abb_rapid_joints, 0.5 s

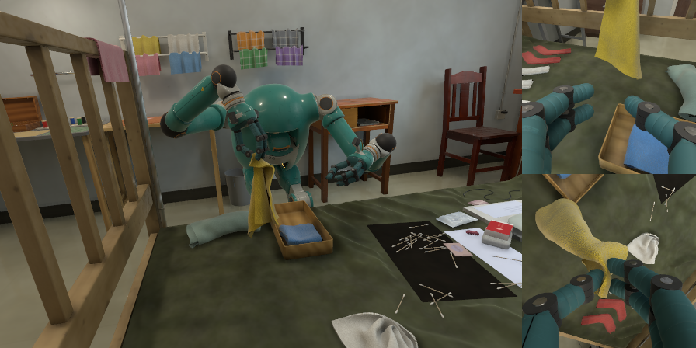R joints 113 71 -38 91 87 -94 -2, 657 -210 382, 33 28 -90, 60 68 42, 1, tips 0 -13 146, 12 5 148, -12 5 147. L joints 70 31 2 98 83 -76 44, 623 48 263, 24 -91 -34, -97 -23 -5, 30, tips 0 24 146, 12 -23 147, -12 -23 146. Torso joints 172. Base. Camera 1448 -365 597, -93 19 -32, 22 97 -6
T_ROB_R: MoveAbsJ [112.6,70.9,-38.3,91.0,87.5,-93.6,-2.1], vmax, fine, tool0;
T_ROB_R: g_MoveTo 0.6;
T_ROB_R: Set_thumb [0.0,-12.5,145.8];
T_ROB_R: Set_index [11.5,5.2,147.6];
T_ROB_R: Set_middle [-11.5,5.2,146.9];
T_ROB_L: MoveAbsJ [70.2,31.0,2.3,97.6,82.5,-76.1,43.8], vmax, fine, tool0;
T_ROB_L: g_MoveTo 29.6;
T_ROB_L: Set_thumb [0.0,24.2,145.7];
T_ROB_L: Set_index [11.5,-22.5,146.5];
T_ROB_L: Set_middle [-11.5,-22.6,146.4];
Set_torso [171.6];
Set_base [0.0,0.0,0.0];

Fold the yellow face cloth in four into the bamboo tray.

T_ROB_R: MoveAbsJ [109.9,73.9,-37.0,93.4,90.0,-88.4,-22.8], vmax, fine, tool0;
T_ROB_R: g_MoveTo 0.0;
T_ROB_R: Set_thumb [0.0,0.6,140.6];
T_ROB_R: Set_index [11.5,-5.9,142.7];
T_ROB_R: Set_middle [-11.5,-3.5,143.1];
T_ROB_L: MoveAbsJ [68.9,29.5,2.8,99.1,84.0,-75.4,44.1], vmax, fine, tool0;
T_ROB_L: g_MoveTo 30.0;
T_ROB_L: Set_thumb [0.0,24.8,145.6];
T_ROB_L: Set_index [11.5,-22.9,146.6];
